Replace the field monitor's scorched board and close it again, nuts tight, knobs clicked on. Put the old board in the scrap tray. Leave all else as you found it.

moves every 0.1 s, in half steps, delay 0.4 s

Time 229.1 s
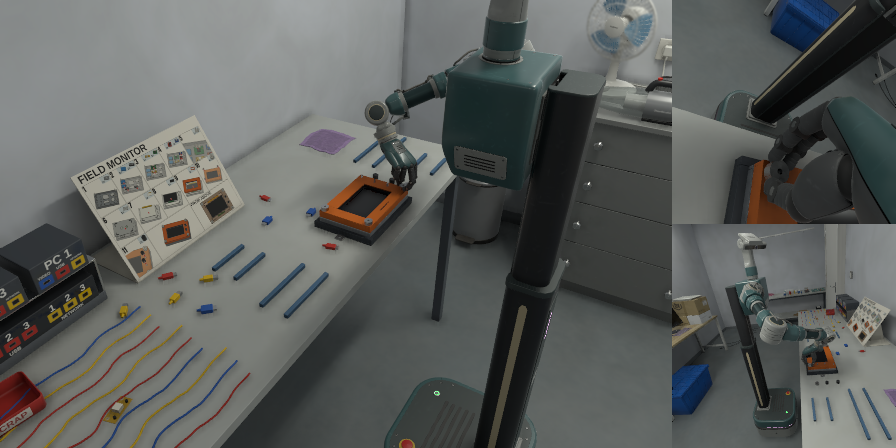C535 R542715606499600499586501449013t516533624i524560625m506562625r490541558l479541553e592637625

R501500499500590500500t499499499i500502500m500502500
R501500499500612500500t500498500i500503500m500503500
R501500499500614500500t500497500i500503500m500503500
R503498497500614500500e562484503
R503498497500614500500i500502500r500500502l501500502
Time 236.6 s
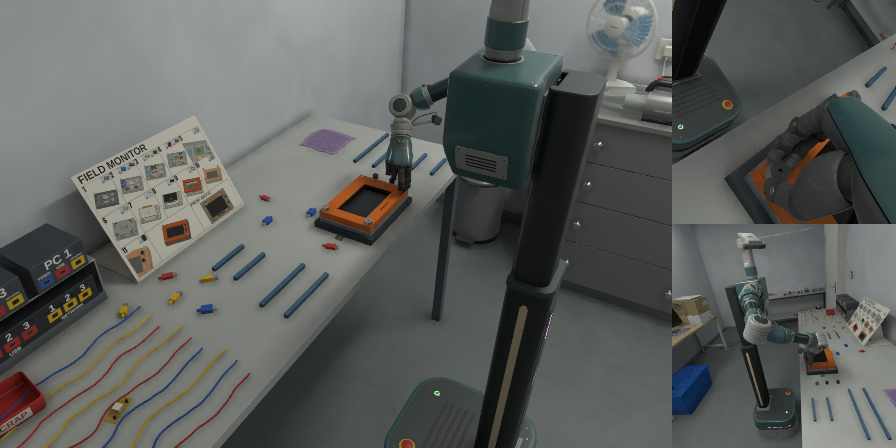C535 R542715607498600499521500402012t516534624i524560625m505561626r490540562l479540556e606632625

R501498496501388499500t500509497i499496498m500496498r500500499l500500499
R501498496501388499500t500501500i500501500m500501500r500500501l500500501
R501498496500436500500t500499500
R501498496500524500500i500502500m500502500
R501500499500590500500t499499500i500502500m500503500e526498502
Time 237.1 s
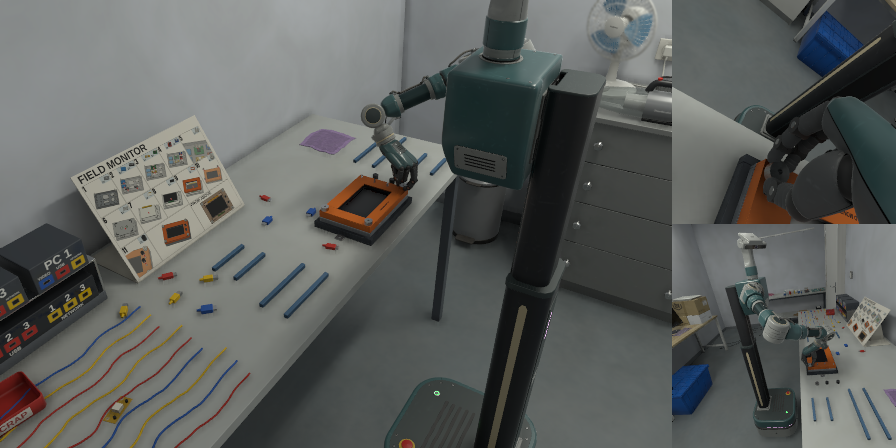C535 R542715606499600499591500458012t516533624i524560625m505561626r490541558l478541553e590636625

R501500499500612500500t500498500i500503500m500503500
R501500499500614500500t500496500i500505500m500504500r500500502l500500502
R503500497500614500500i500503500m501503500r500500504l501499503
R503498497500614500500t499498500r500500504e572478502
R501498499500614500500m501500500r500500503l501499503
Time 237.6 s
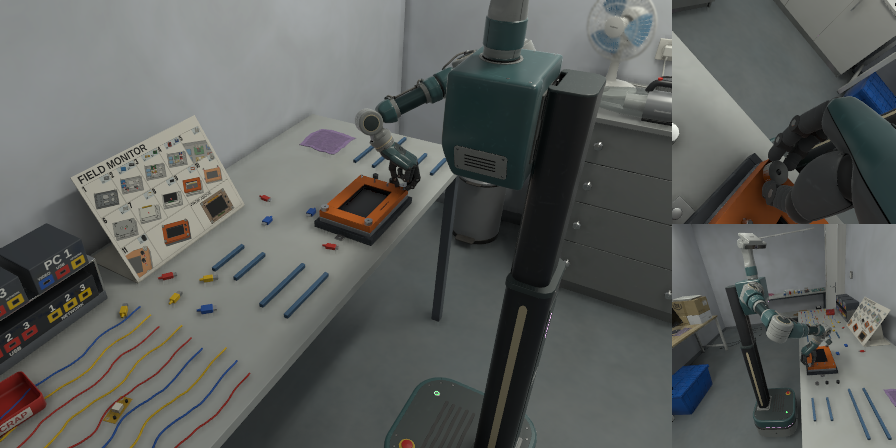C535 R542715606499600499585500448019t516530625i524563625m505564626r490540560l478540554e592636625

R501498499500614503500t500507500i500495500m500494500r500500503
R501498499500614503500l500500502
R501496499499590501500i500494500m500494500
R500498497499546501500t500503500i500494500m500500499
R499498499501514501500t500505498i499498499m500495498
